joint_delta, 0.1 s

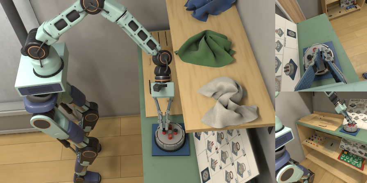R joints 3 50 -21 88 -43 44 -68, 537 -367 967, -8 -71 -70, -99 12 0, 7. Torso joints 399. Base. Camera 477 -1106 2109, -2 63 -77, 99 -8 -9

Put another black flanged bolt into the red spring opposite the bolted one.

R500500500499500501500493 B500500500
